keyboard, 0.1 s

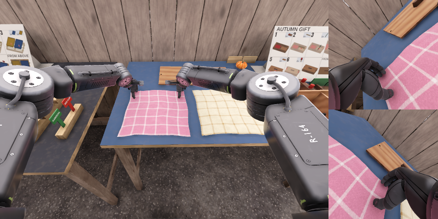R 80 466 573, 0 100 0, 2 0 100, 42, tips 13 12 104, 18 67 105, 4 67 105, -10 67 102, -23 69 92. L -160 466 569, 0 100 0, -2 0 -100, 42, tips 13 -12 104, 18 -67 105, 4 -67 105, -10 -67 102, -23 -69 92. Base. Head 0 46. Camera 482, 0 72 69, 100 0 0

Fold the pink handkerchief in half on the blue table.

R> f1 s1 L> a1 f1 w1 x1
